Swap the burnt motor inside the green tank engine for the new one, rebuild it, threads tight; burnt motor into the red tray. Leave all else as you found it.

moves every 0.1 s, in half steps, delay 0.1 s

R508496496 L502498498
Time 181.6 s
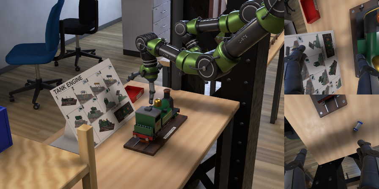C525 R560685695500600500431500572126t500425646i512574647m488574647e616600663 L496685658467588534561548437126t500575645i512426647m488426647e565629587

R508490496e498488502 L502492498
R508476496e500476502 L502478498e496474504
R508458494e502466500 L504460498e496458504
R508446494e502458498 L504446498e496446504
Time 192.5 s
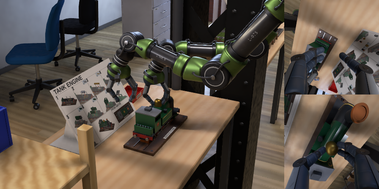C525 R515690639514599502598486514027t500477646i512522647m488522647e611627637 L481671607514599499402514510038t500529646i512473646m488473646e565627563

Rt500527486i500478491m500479491
Rt500528486i500478491m500479492
R504498500500498500500i500478491m500479492
R504498500500496500500i500477491
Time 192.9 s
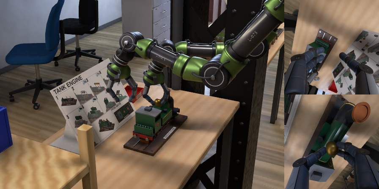C525 R514691639514599502598486514021t500481643i512520645m488519645e611627637 L481671607514599499402514510038t500529646i512473646m488473646e565627563

R504498500500490500500
R504498500500482500500
R504498500500466500500
R504498498500448500500
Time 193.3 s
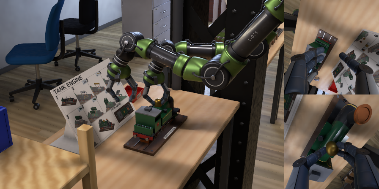C525 R515691639514599503597486521021t500480643i512520645m488518645e611627637 L481671607514599499402514510038t500529646i512473646m488473646e565627563

R506498498500418500500
R506498498500392500500
R508498498500374500500
R508498498500366500500
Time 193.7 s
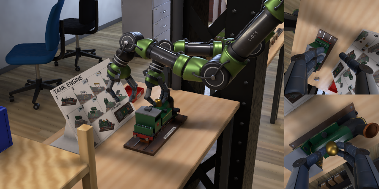C525 R515691639511599510574485566021t500480643i512520645m488518645e609626638 L481671607514599499402514510038t500529646i512473646m488473646e565627563

R508498498498366500500
R508498498498366500500
R508498498498366498500
R506498500498366498500
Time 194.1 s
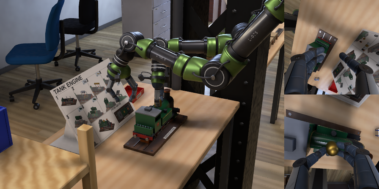C525 R515691639500599515504485599021t500481643i512520646m488518645e603621640 L481671607514599499402514510038t500529646i512473646m488473646e565627563

R506498500500366498500
R506498500500366498500
R506498500500366498500
R506498500500366498500
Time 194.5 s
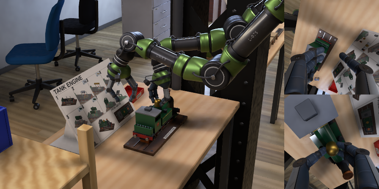C525 R516691639490599511431485571021t500481643i512520646m488519645e595613640 L481671607514599499402514511038t500529646i512473646m488473646e565627563

R506498500500366498500
R506498500500366498500
R504498500500366498500t500525488m500479491
R504498500502366500500
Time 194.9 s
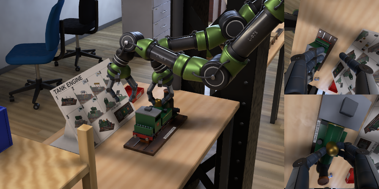C525 R516691640486599499401486499021t500481643i512520646m488519645e590608637 L481671607514599499402514510038t500529646i512473646m488473646e565627563

R504498500502366500500
R504498500502366500500
R504498500502366500500
R502498498502366500500
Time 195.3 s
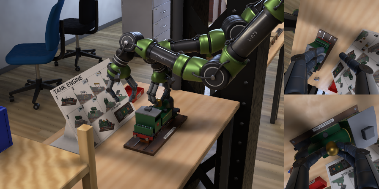C525 R515691640491599489432486428021t500481643i512520646m488519645e593611634 L481671607514599499402514510038t500529646i512473646m488473646e565627563

R502498498502366502500
R502498498502364502500
R502498498502364502500
R504498496502364502500
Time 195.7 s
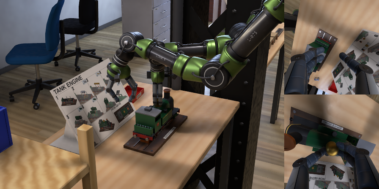C525 R515691640501599485505485401021t500480643i512519645m488518645e600619633 L481671607514599499402514510038t500529646i512473646m488473646e565627563

R504498496500366502500
R504498496500366502500
R504498496500366502500
R504498496500374504500
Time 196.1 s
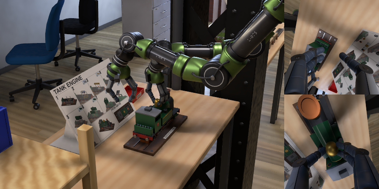C525 R515691640512599491575485436021t500480643i512519645m488518645e608625634 L481671607514599499402514510038t500529646i512473646m488473646e565627563

R504498498500412504500
R504498500498454504500
hold
hold
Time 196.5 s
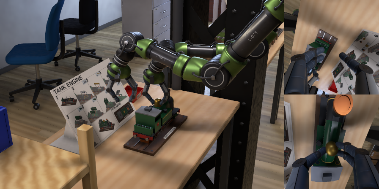C525 R515691639514599498597486479021t500480643i512519645m488518645e611627635 L481671607514599499402514510038t500529646i512473646m488473646e565627563

hold
R504498500500502500500t500521492i500484494m500485494
R504498500500506500500t500507498i500494498m500495498
R504498502500514500500t500499500i500501500m500501500
R504498502500528502500t500498500i500502500m500502500
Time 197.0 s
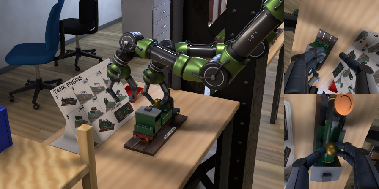C525 R515690639514599498597486479022t500479644i512519646m488518645e611627635 L481671607514599499402514510038t500529646i512473646m488473646e565627563

R504498502500564502500t500498500i500503500m500503500
R504498502500600502500t500497500i500504500m500503500
R504498504500626502500m500503500
R504498502500636502500
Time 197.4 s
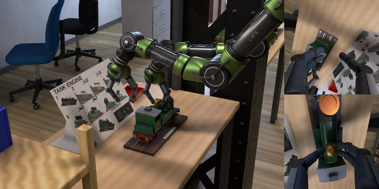C525 R515691640512599493585486449029t500475644i512522646m488521645e610626634 L481671607514599499402514510038t500529646i512473646m488473646e565627563

R504498502500638500500i500503500m500503500
R504496502500638500500m500504501
R506498502502638500500t500498501i500503501
R506498500502636500500m500503501
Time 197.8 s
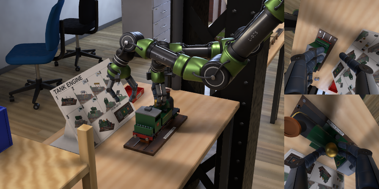C525 R515691640503599485520485403034t500474644i512525646m488524645e604622633 L481671607514599499402514510038t500529646i512473646m488473646e565627563

R506498498502636500500t500498501
R506496498500636500500i500501500
R506496498500638498500m500501500
R506496500498638498500t500499500i500501500
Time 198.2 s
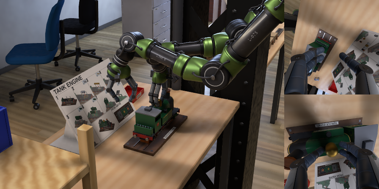C525 R516691639491599489442486420038t500472645i512527647m488527646e596614633 L481671607514599499402514510038t500529646i512473646m488473646e565627563

R506496498498638498500
R506498498500636500500
R506496498500636500500
R506498498500638500500
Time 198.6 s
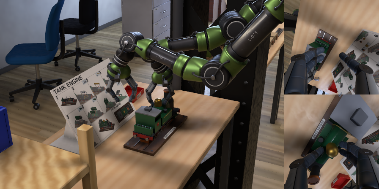C525 R515691639486599499402486489039t500471645i512528647m488528646e590608636 L481671607514599499402514510038t500529646i512473646m488473646e565627563

R504496496498638500500
R502498498498638500500
R500498498498638502500
R502498498498638502500
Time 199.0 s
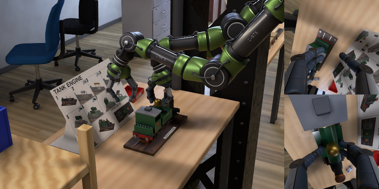C525 R516690639490599510426485566039t500471645i512528647m488528646e592611639 L481671607514599499402514510038t500529646i512473646m488473646e565627563

R502498500498638502500
R500498500498636502500
R500498500500636502500
R500498500500636502500
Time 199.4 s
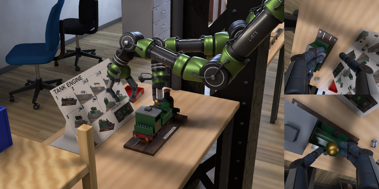C525 R515691639500599514499486599039t500471645i512528647m488528646e601619640 L481671607514599499402514510038t500529646i512473646m488473646e565627563

R500498502500638502500
R500498502500638502500
R500498502500638502500
R500498502500628502500
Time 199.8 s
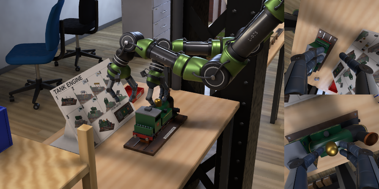C525 R515690639511599510573485567039t500471645i512528647m488528646e608625639 L481671607514599499402514510038t500529646i512473646m488473646e565627563

R500498500500590504500
R502498500500546502500
hold
R502498500
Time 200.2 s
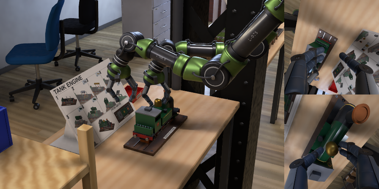C525 R515690639514599502598486515039t500471645i512528647m488528646e611627637 L481671607514599499402514510038t500529646i512473646m488473646e565627563

hold
Rt500504500i500496500m500496500
Rt500511500i500489500m500489500
R504500500500498500500t500504499i500497499m500497499
R504500500500496500500t500501500i500498500m500498500
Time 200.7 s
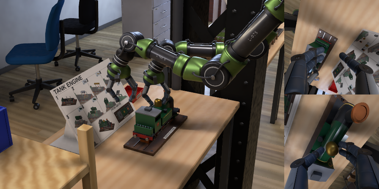C525 R515690639514599502598486514032t500475645i512524647m488524646e611627637 L481671607514599499402514510038t500529646i512473646m488473646e565627563

R504500500500494500500t500501500i500499500m500499500
R502498498500484500500t500508498i500493499m500494499
R502498498500468500500t500514496i500489497m500489497
R504498498500432500500t500516494i500487496m500488496
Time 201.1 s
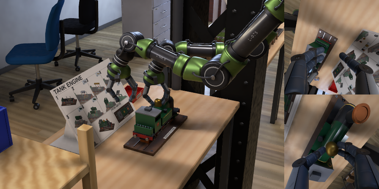C525 R515691639514599503597486518026t500477645i512521647m488521646e611627637 L481671607514599499402514510038t500529646i512473646m488473646e565627563

R504498498500398500500
R506498496500374500500i500487496
R506498496500366500500t500514495m500490497
R506498498498362500500
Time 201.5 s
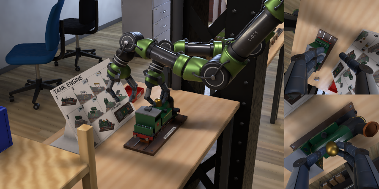C525 R515691639511599510576485564023t500480644i512520646m488519646e609625638 L481671607514599499402514510038t500529646i512473646m488473646e565627563

R506498498498362500500
R506498498498362500500
R506496498498364498500
R506498500500364498500
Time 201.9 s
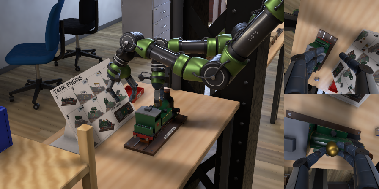C525 R515691639500599515504485599023t500480644i512520646m488519646e602620640 L481671607514599499402514510038t500529646i512473646m488473646e565627563

R506498500500364498500
R506496500500362498500
R506496500500362498500
R506496500502362498500
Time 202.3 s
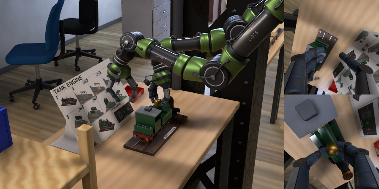C525 R516691639489599510430485570022t500480644i512520646m488519646e594612640 L481671607514599499402514510038t500529646i512473646m488473646e565627563

R504498500502362498500
R504496500502362498500
R504496500502362498500
R504498500502362500500
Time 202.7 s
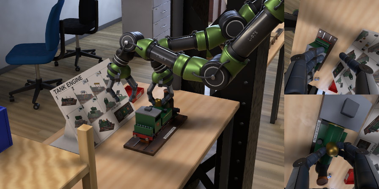C525 R516691640485599499401485496022t500480644i512520646m488519646e590607637 L481671607514599499402514510038t500529646i512473646m488473646e565627563

R502498500502362500500
R502496500502362500500
R502498500504362500500
R502498498504362502500
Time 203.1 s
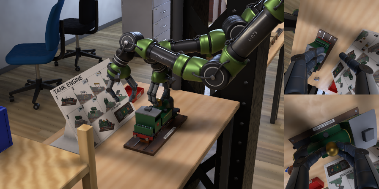C525 R515691640491599488436485425022t500480644i512520646m488519646e594612634 L481671607514599499402514510038t500529646i512473646m488473646e565627563

R502498498502362502500
R502498498502362502500
R500498498502362502500
R500498496502362502500
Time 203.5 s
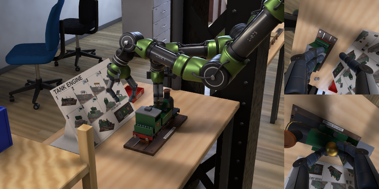C525 R515691640503599485512485402022t500479644i512519646m488519646e602620633 L481671607514599499402514510038t500529646i512473646m488473646e565627563

R500498496500362502500
R502498496500362502500
R502498496500370504500
R502498498500408504500
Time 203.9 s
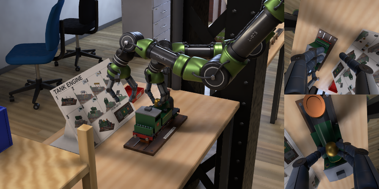C525 R515691640513599492581485443022t500479644i512519646m488518646e609625634 L481671607514599499402514510038t500529646i512473646m488473646e565627563

R502498498
hold
hold
hold
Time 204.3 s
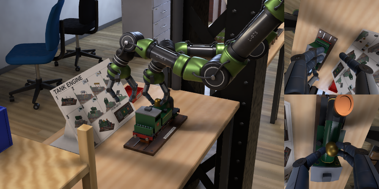C525 R515691639514599498597486479022t500479644i512519646m488518646e611627635 L481671607514599499402514510038t500529646i512473646m488473646e565627563

R502498500500504502500t500511497i500492497m500493498
R502498502500516502500t500504499i500497499m500497499
R504498502500554500500t500499500i500501500m500501500
R506498504500596500500t500498500i500502500m500502500
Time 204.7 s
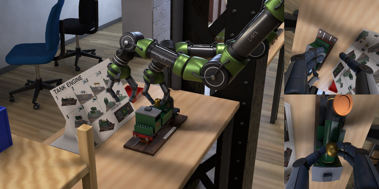C525 R515691640513599497596486474024t500478645i512519646m488519646e611627635 L481671607514599499402514510038t500529646i512473646m488473646e565627563

R506498504500626500500t500497500i500503500m500503500
R506498504500636500500t500497500i500504500m500504500
R504498502502640502500t500494500i500507500m500506500
R504498502502640500500m500506500
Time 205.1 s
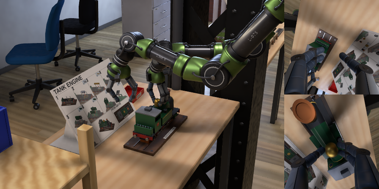C525 R515691640508599488554485417031t500474645i512523646m488523646e608625634 L481671607514599499402514510038t500529646i512473646m488473646e565627563

R506498500502640500500t500498500
R506496500500638500500
R506496500500638500500
R506498500500638500500
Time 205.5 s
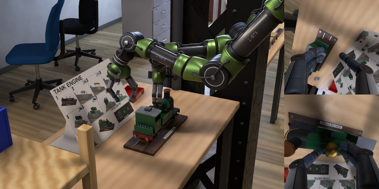C525 R515691640496599486474486405040t500471645i512528646m488528646e600618633 L481671607514599499402514510038t500529646i512473646m488473646e565627563

R506498498500638498500
R506496498500638498500
R506496498500638500500t500500501
R506496498500640500500
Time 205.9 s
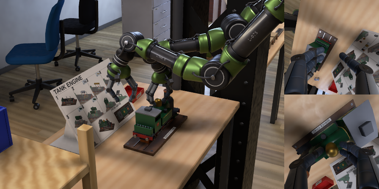C525 R515691639487599494411486456039t500471645i512528646m488528646e592610634 L481671607514599499402514510038t500529646i512473646m488473646e565627563

R506496498500640500500
R506496498498640500500
R504498496498638500500
R504498498498638500500
